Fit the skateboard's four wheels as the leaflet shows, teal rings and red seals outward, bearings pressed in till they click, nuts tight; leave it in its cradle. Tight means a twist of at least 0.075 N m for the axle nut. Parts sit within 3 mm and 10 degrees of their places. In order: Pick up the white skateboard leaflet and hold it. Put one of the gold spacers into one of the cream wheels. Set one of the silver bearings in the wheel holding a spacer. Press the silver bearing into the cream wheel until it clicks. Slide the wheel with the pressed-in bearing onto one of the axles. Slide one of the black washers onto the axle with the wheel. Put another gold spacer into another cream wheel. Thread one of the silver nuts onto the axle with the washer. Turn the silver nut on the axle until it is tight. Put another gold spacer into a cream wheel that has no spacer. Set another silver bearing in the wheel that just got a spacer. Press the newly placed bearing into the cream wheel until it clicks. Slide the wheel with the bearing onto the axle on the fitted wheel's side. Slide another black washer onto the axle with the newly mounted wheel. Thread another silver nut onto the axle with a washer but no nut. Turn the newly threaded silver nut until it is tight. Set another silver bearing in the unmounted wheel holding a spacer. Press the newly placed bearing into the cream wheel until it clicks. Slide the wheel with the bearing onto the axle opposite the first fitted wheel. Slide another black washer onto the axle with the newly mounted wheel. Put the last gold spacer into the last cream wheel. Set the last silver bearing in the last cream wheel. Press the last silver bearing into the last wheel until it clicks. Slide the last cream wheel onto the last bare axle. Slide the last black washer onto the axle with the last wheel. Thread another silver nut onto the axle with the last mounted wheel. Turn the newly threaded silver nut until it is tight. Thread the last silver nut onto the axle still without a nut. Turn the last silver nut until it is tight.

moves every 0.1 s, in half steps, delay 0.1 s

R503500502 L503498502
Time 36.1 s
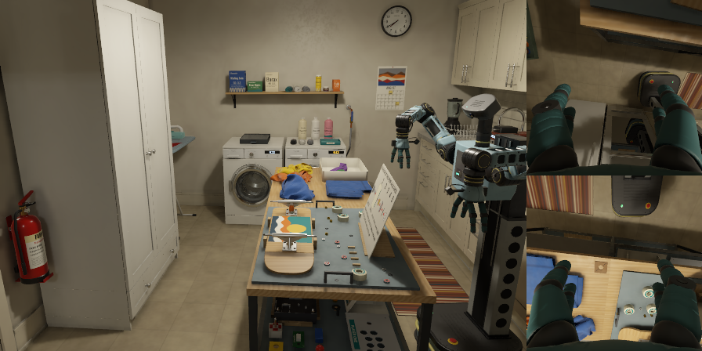C516 R679625749500600500503500400112t519434631i519566631m481566631r481434631e729567807 L674632563500600500497500600112t519566631i519434631m481434631r481566631e748579584

R503494502 L503492502
R503480502e498482499 L503478502e497482500
R502460501e498464499 L502460501e497462500
R500444503e498448499 L502444501e497446500
R500440503e498442499 L503438502e497442500
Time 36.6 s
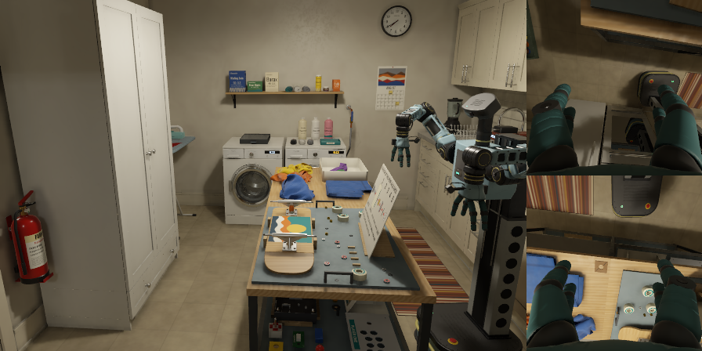C516 R679621749500600500503500400112t519434631i519566631m481566631r481434631e729562807 L674628563500600500497500600112t519566631i519434631m481434631r481566631e748575584

R503446502e498442499 L503442502e498444499
R503460502e497454500 L502458504e498454499
hold
hold
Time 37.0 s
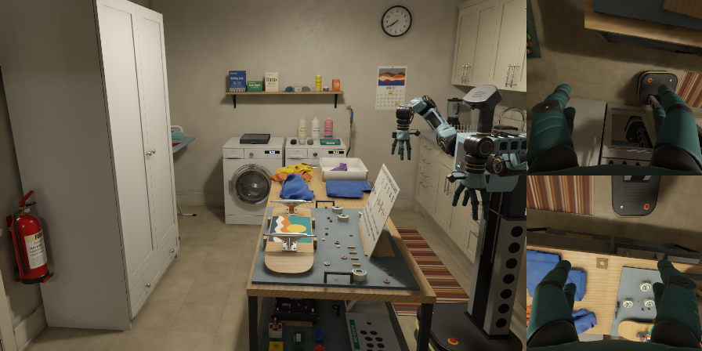C516 R679613749500600500503500400112t519434631i519566631m481566631r481434631e729554807 L674620563500600500497500600112t519566631i519434631m481434631r481566631e748567584

hold
hold
hold
hold
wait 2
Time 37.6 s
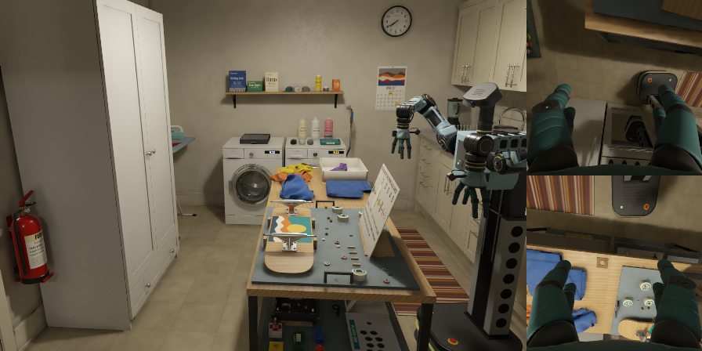C516 R679612749500600500503500400112t519434631i519566631m481566631r481434631e729554807 L674619563500600500497500600112t519566631i519434631m481434631r481566631e748567584

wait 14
R502484501t500511500i500490500m500490500r500510500 L503480502t500489500i500511500m500511500r500489500
R502468501t500512500i500488500m500488500r500512500 L503460502t500488500i500512500m500512500r500488500
R503444502t500511500i500489500m500489500r500511500 L503428502t500489500i500512500m500512500r500488500
R503426502t500510499i500490499m500490499r500510499 L503406502t500489500i500511500m500511500r500489500
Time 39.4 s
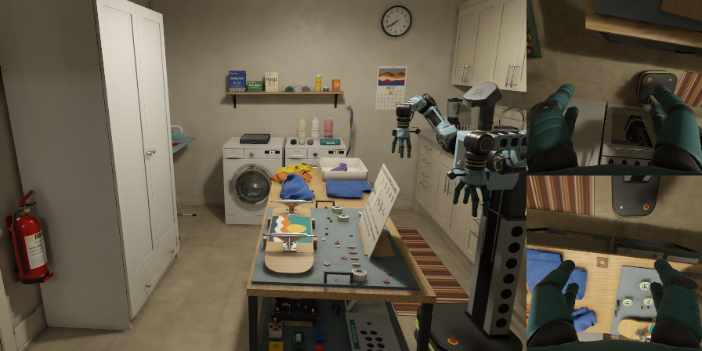C516 R679610749500600500503500400096t519444632i519557632m481557632r481443632e730553807 L674616563500600500497500600097t519556631i519443631m481443631r481557631e747565585

R503408502t500511499i500489500m500489500r500511500 L503386502t500489499i500511500m500511500r500489500
R503398502t500511495i500489497m500489497r500511497 L502374504t500489495i500511496m500511496r500489496
R503400502t500513487i500488490m500488490r500512490e506480477 L502376504t500488488i500511491m500511491r500489491
R503410502t500516482i500486485m500486485r500514485e501482478 L502388504t500484483i500514485m500514485r500486485
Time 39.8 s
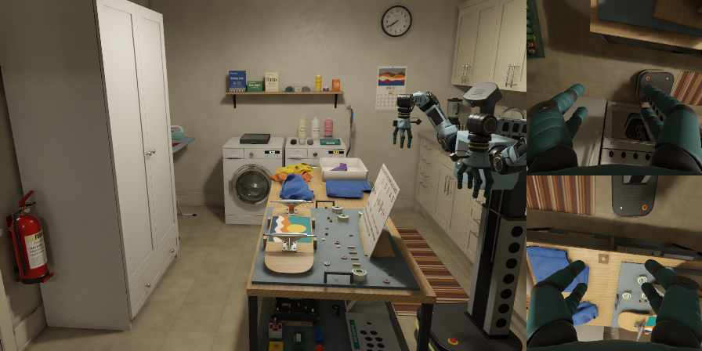C516 R679595749500600500503500400072t519457629i519545630m481545630r481455630e732549804 L674598562500600500497500600072t519543629i519455630m481455630r481545630e743559590

R502428501t500514485i500485483m500485483r500515483 L502412504t500486485i500515484m500515484r500485484
R500448503t500510490i500488487m500488487r500512487 L502434504t500490489i500512486m500512486r500488486
R502470501t500509494i500491490m500491490r500509490 L502462504t500492493i500509490m500509490r500491490
Rt500507497i500491494m500491494r500509494 L503480502t500492497i500508494m500508494r500492494
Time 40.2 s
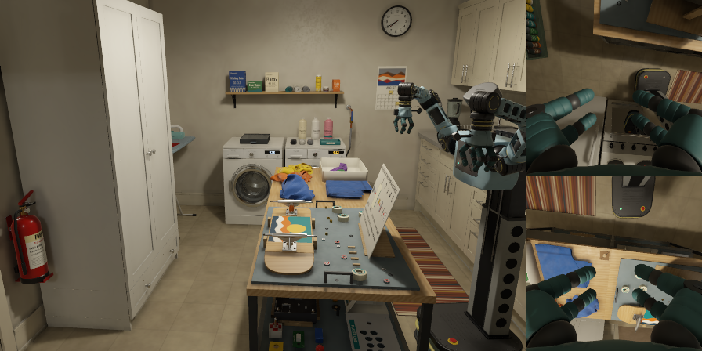C516 R679583749500600500503500400039t519473611i519529614m481529614r481471614e732547801 L674584563500600501497499600040t519527612i519471614m481471614r481529614e739555594

R503494502t500503499i500492497m500492497r500508497 Lt500497499i500508497m500508497r500492497
R503498502t500503500i500497499m500497499r500503499 Lt500497500i500503499m500503499r500497499
Rt500501499i500499499m500499499r500501499 Li500501499m500501499r500499499
Rt500503498i500497498m500497498r500503498 Lt500497498i500503498m500503498r500497498
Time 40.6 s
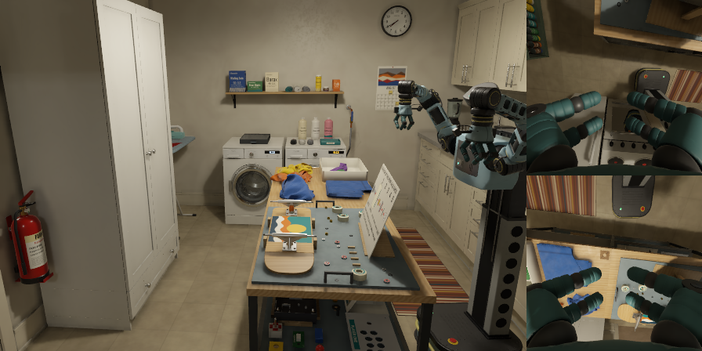C516 R679582749500600500503500400026t519480609i519522609m481522609r481478609e732547801 L674582563500600500497500600027t519521609i519478609m481478609r481522609e738555594

Rt500501500i500498500m500498500r500502500 Lt500499499i500501499m500501499r500499499
Lt500498499i500503499m500503499r500497499
R504500505 L505498504t500501501i500501501m500501501r500499501
hold
Lt500501501
hold
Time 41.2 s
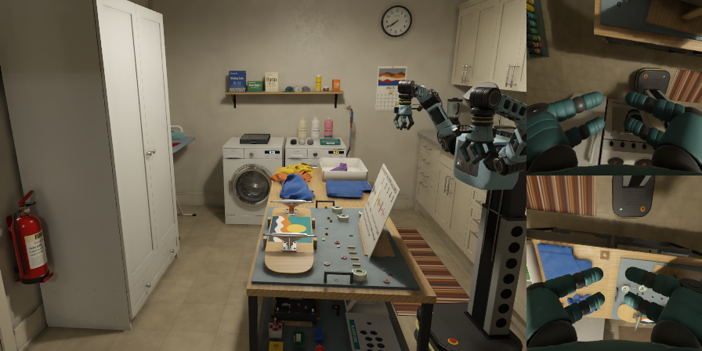C516 R679582749500600500503500400023t519480609i519520609m481520609r481480609e732547801 L674582563500600500497500600024t519520609i519480609m481480609r481520609e738555594

hold
L503498502
L504496501
L512496497500498503500
L521494488501496506500
L535494479503494507500
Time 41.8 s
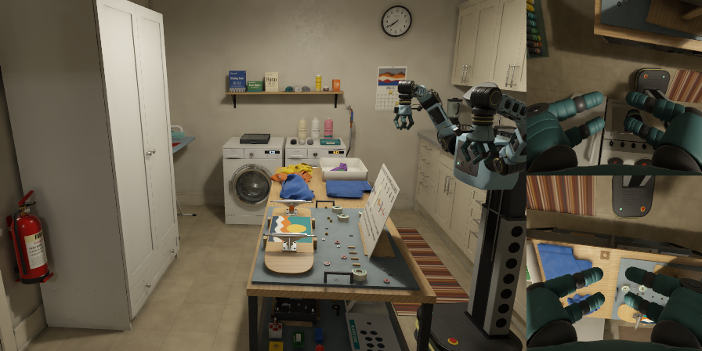C516 R679582749500600500503500400023t519480609i519520609m481520609r481480609e733547801 L675582562500600500496500600024t519520609i519480609m481480609r481520609e739555594

L545496471503492510500
L555498465505490511500
L560506462508488513500
L564512460508488516500
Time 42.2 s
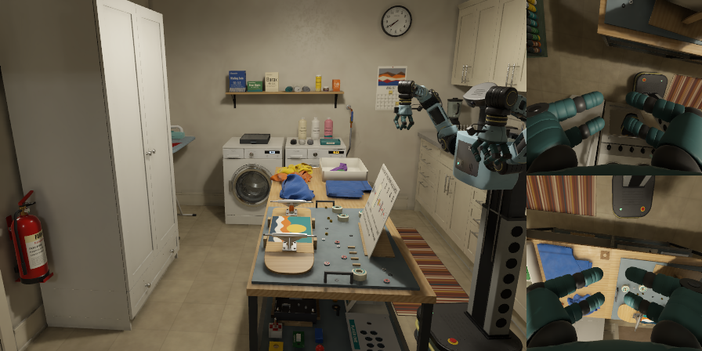C516 R680582749500600500503500400023t519480609i519520609m481520609r481480609e733547801 L682582557494600503492497600024t519520609i519480609m481480609r481520609e745556591

L561522463512490518500
L557530469512492518500
L545538478515496521500
L530546489514500522500e550580462
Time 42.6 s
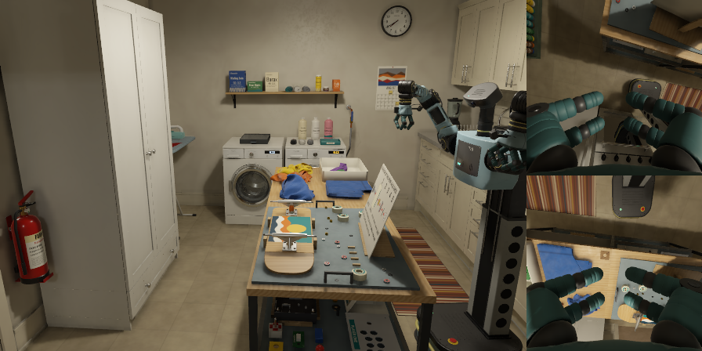C516 R680582749500600500503500400023t519480609i519520609m481520609r481480609e732547801 L692586551482598510487488598024t519520609i519480609m481480609r481520609e759566584

L509548501515504523500e536588464
L487544518511510525500e519596464
L464534536510514527500e501594468
L443518555506520529500e478592472
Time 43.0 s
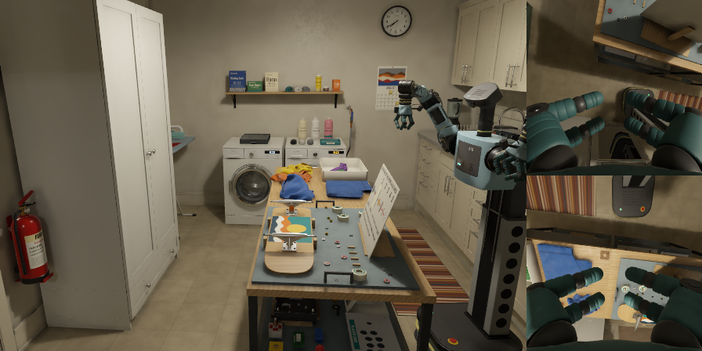C516 R680582749500600500503500400023t519480609i519520609m481520609r481480609e732547801 L691594552468593518493479598024t519520609i519480609m481480609r481520609e764581578

L426496572501526533500e458584477
L414472588494530535500e441572482
L410444605488532538500e428554490
L412420619482532539500e417536499
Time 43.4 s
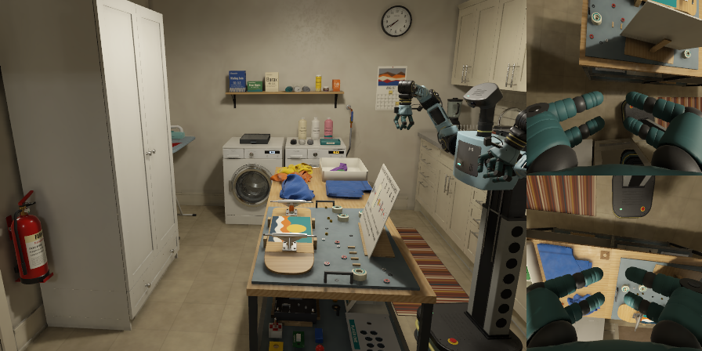C516 R679582749500600500503500400023t519480609i519520609m481520609r481480609e732547801 L677591565455586522512481597024t519520609i519480609m481480609r481520609e756593575

Re499496502 L415400631475532541500e413512504
L412396646467532543500e412492513
L403406665455530542500e410472519
L395434680446530537500e416460524
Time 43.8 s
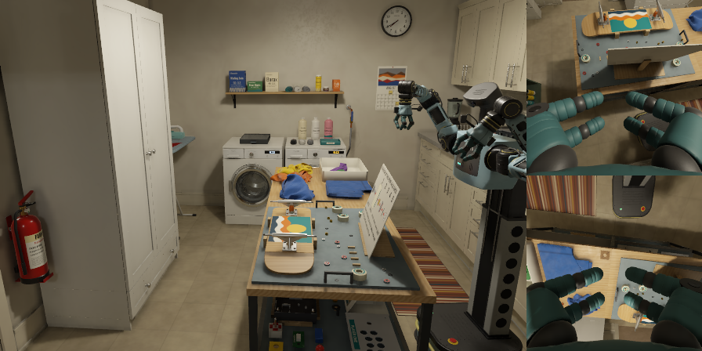C516 R680582749500600500503500400023t519480609i519520609m481520609r481480609e732547801 L662576587440578517531503595024t519520609i519480609m481480609r481520609e741594576

L395470683442528532500e426452528
L405502673443528528500e441456527
L423524659446528523500e451460527
L440536642453528520500e464464523
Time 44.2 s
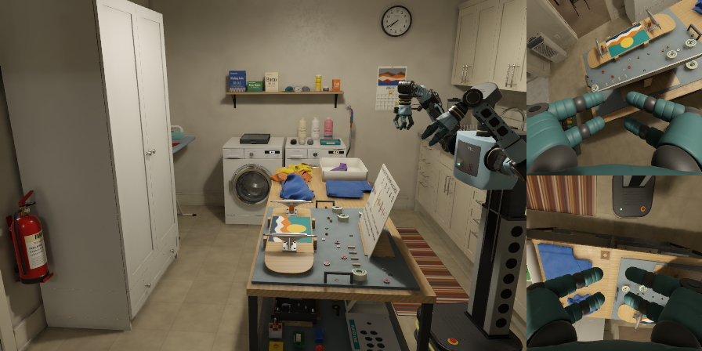C516 R679582750500600500503500400023t519480609i519520609m481520609r481480609e732547801 L645573615430571503542538583024t519520609i519480609m481480609r481520609e729586581

L456540626457528518500e469466522
L469542608462526515500e476470520
L478538588469522512500e479474519
L487534569476518510500e485482514
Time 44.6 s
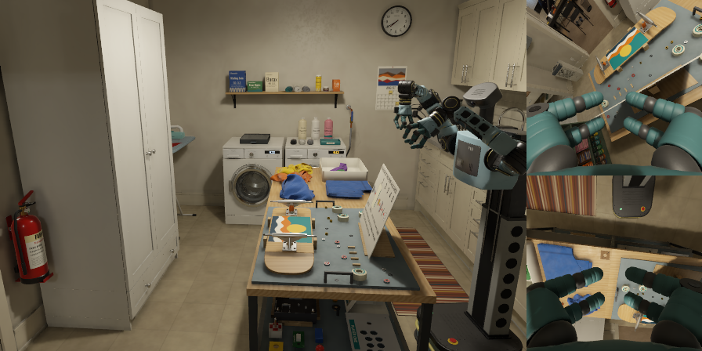C516 R680582750500600500503500400023t519480609i519520609m481520609r481480609e732547801 L639579634423564497548560565024t519520609i519480609m481480609r481520609e725581585

L494526550483514507500e492482511
L497518532488510503500
hold
L501504506497504500500
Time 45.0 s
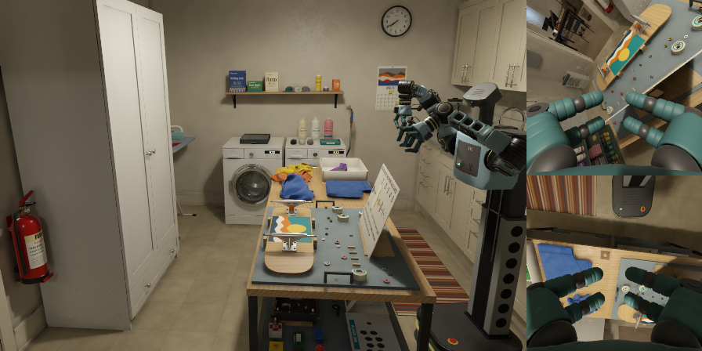C516 R679582750500600500503500400023t519480609i519520609m481520609r481480609e732547801 L638582641421561497550566556024t519520609i519480609m481480609r481520609e723578586

hold
hold
hold
hold
hold
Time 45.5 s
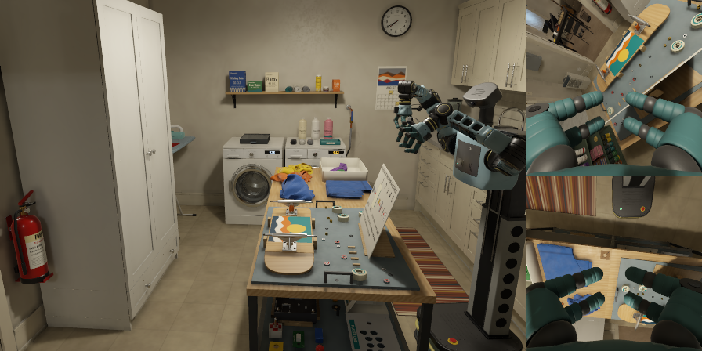C516 R679582750500600500503500400023t519480609i519520609m481520609r481480609e732547801 L637583641421561498550567555024t519520609i519480609m481480609r481520609e724578586

hold
R503496507499500502500
R500490517498498506500
R498482533497498510500e527502514
R498476550497496515500e541504522 L503498502
R501468567496494519500e555508527
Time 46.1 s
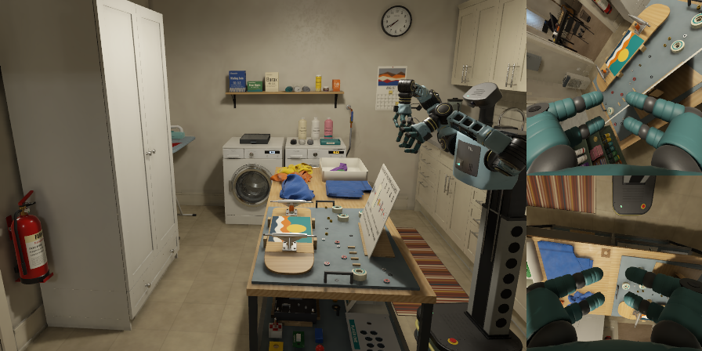C516 R679581753497600499504499400023t519480609i519520609m481520609r481480609e734548803 L637583641421561498550566555024t519520609i519480609m481480609r481520609e724578586

R504462584494492525500e565518537
R506458598493488530500e572528544
R510460609492486531500e578538549
R513464615493480534500e579550552
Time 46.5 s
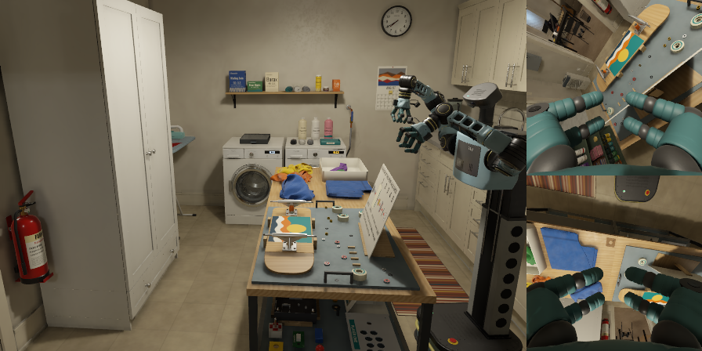C516 R679575766483598494509496400023t519480609i519520609m481520609r481480609e744550808 L638582641421561498550567555024t519520609i519480609m481480609r481520609e724578586

R516470618493476537500e577564553
R517478616494470540500e569578555
R518488609495464541500e557590554
R513500595498456543500e543598550
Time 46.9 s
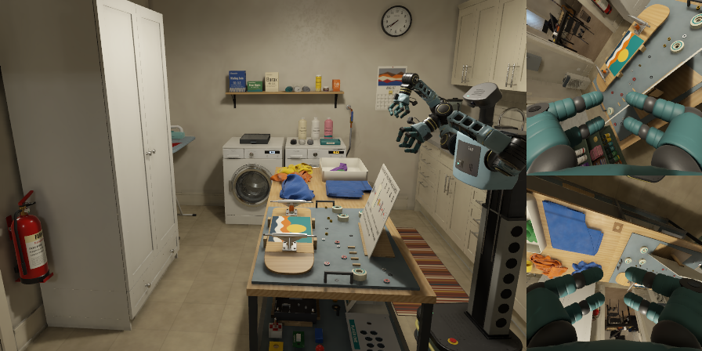C516 R681570787462591484527494404023t519480609i519520609m481520609r481480609e759565820 L638582641421561498550567555024t519520609i519480609m481480609r481520609e723578586

R503508578503450544500e526604546
R491514557510442547500e504602540
R479518536522436548500
R467518515535430550500e464586526
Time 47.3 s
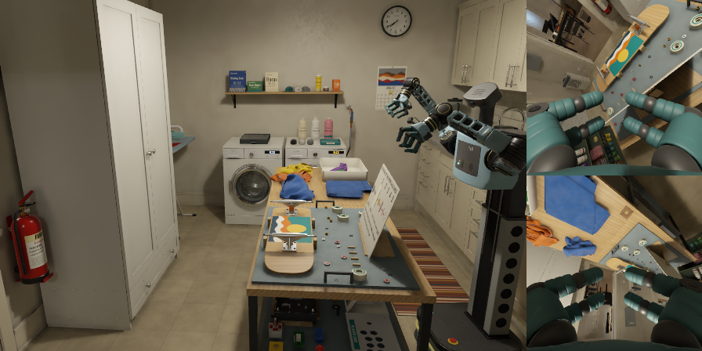C516 R680571798447580472555508417023t519480609i519520609m481520609r481480609e761582827 L638582642421561498550567555024t519520609i519480609m481480609r481520609e723578586

R452518498551426552500e446576520
R432520478564426551500e425560515
R407526455574428548500
R382530425578436542500e373528492 Le500500500
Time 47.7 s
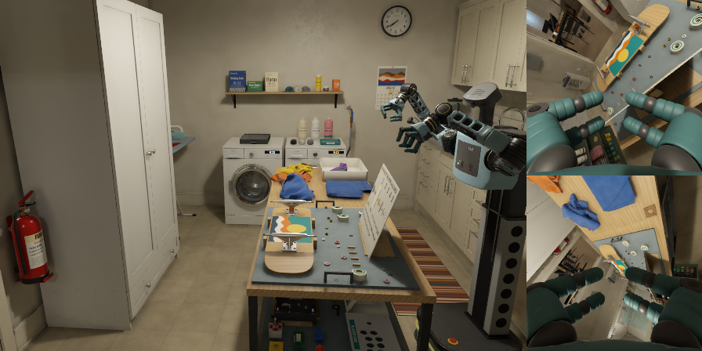C516 R671574798438573470574542448023t519480609i519520609m481520609r481480609e755591829 L638582642421561498550567555024t519520609i519480609m481480609r481520609e723578586

R367536397577448533500e360510478
R368532375575458529500e358488464
R383526364569468528500e368478454
R405520365563472528500e389468449
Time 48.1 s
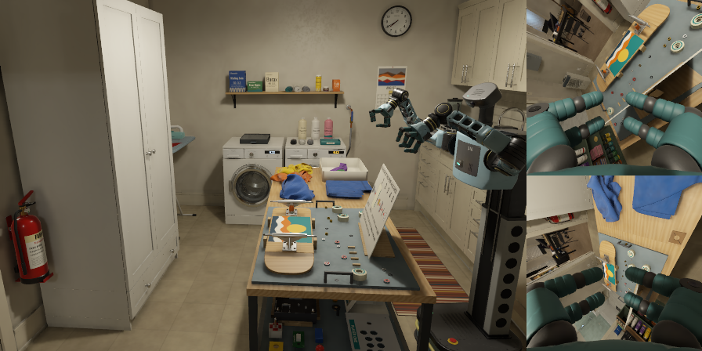C516 R650580783433572482573568495023t519480609i519520609m481520609r481480609e733594827 L637583642421562497550567555024t519520609i519480609m481480609r481520609e723578586

R428514374556476528500e409466449
R447508393548480525500e428468453
R463504411539484521500e443472459
R475502435529490518500e461480469
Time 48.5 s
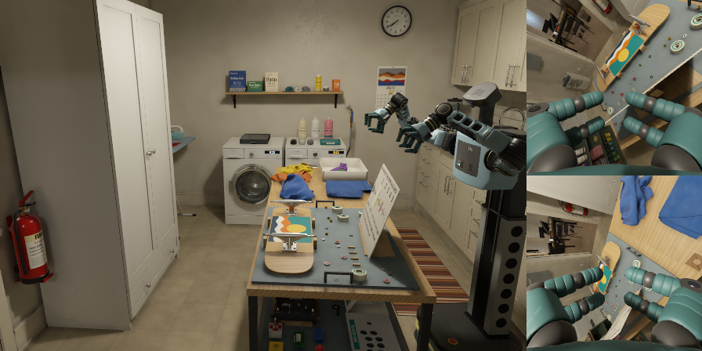C516 R636583762424565495561573530023t519480609i519520609m481520609r481480609e714588818 L638582641421561497550567555024t519520609i519480609m481480609r481520609e723578586

R485500459518494513500e477486481
hold
R500498493
hold
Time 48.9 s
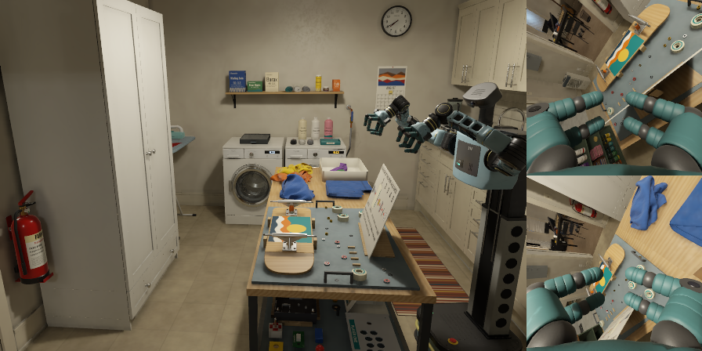C516 R634583756421561498556574538023t519480609i519520609m481520609r481480609e711586815 L637582641421561498550567555024t519520609i519480609m481480609r481520609e724578586

hold
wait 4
R506498499
hold
hold
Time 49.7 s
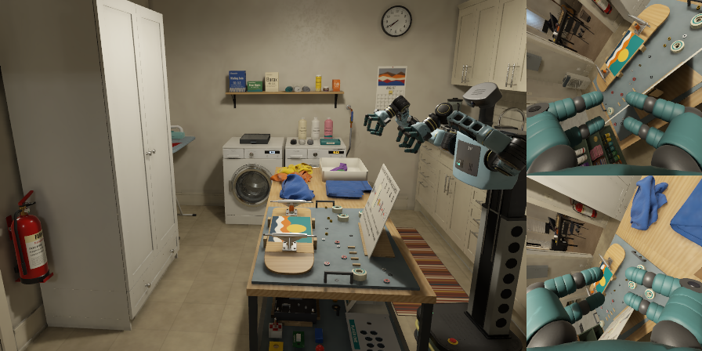C516 R634583756421561498556574538023t519480609i519520609m481520609r481480609e711586815 L637582641421561498550567555024t519520609i519480609m481480609r481520609e724578586

hold
hold
R502506501e498508499 L503504500e500506500
R502520501e498522499 L503518500e500520500
R502536501e498538499 L503536500e500538500
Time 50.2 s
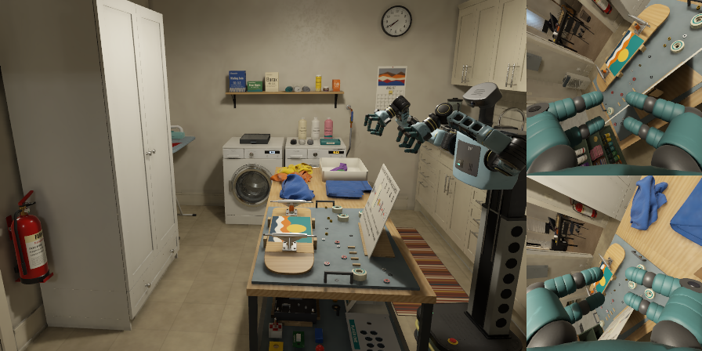C516 R634584756421561498556574538023t519480609i519520609m481520609r481480609e711587815 L638583641421561498550567555024t519520609i519480609m481480609r481520609e724579586

R503546500e498548499 L503546500e499548502
R501544498e498546499 L502544501e499548502
R503530500e498532499 L503530500e499534502
R503514500
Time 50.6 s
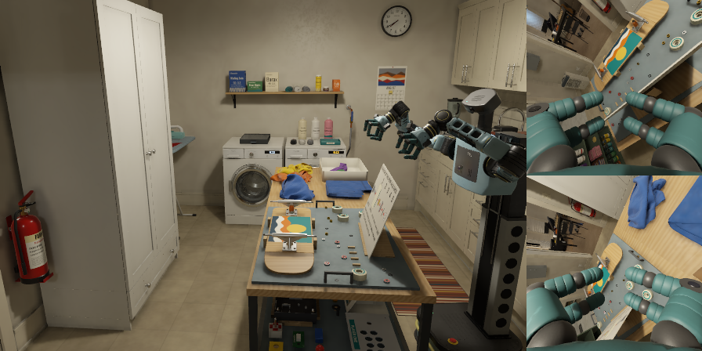C516 R634590756421561498556574538023t519480609i519520609m481520609r481480609e711593815 L637590641421561498550567555024t519520609i519480609m481480609r481520609e724585586

hold
hold
hold
L502500501
hold
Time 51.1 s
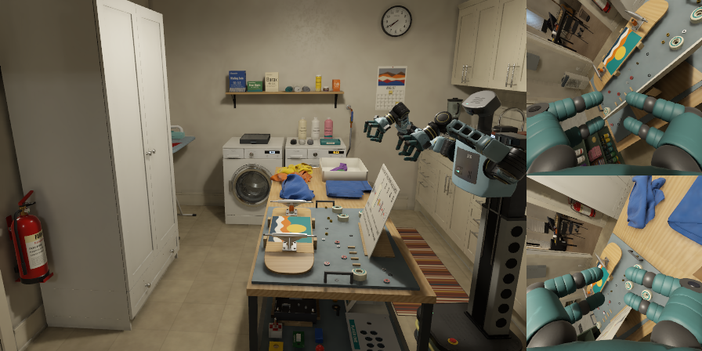C516 R634591756421561498556574538023t519480609i519520609m481520609r481480609e711594815 L638591641421561498550567555024t519520609i519480609m481480609r481520609e724587586

B500501500
B501506499
B502514497
B503524495
B504534493
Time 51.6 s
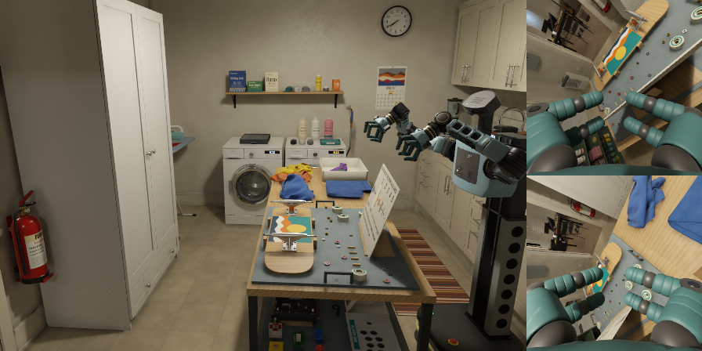C516 R634591755421561498556574537023t519480609i519520609m481520609r481480609e711595813 L637591641421561498550567555024t519520609i519480609m481480609r481520609e723587584

B505542492
B506550490
B506556489
B507561487
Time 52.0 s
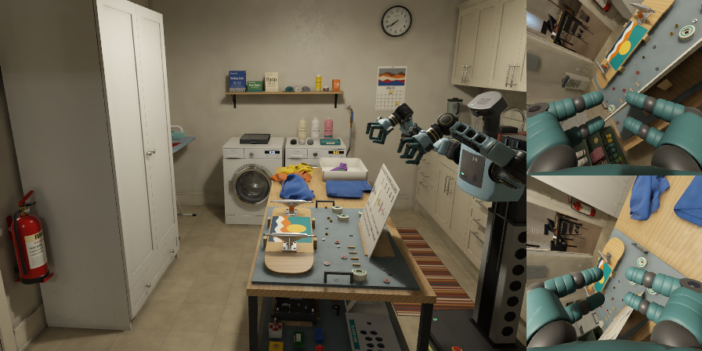C516 R634591741421561500557574536023t519480609i519520609m481520609r481480609e712594798 L634591626421561500552567554024t519520609i519480609m481480609r481520609e719587569

B508565487
B509569486
B508570486
B508570486
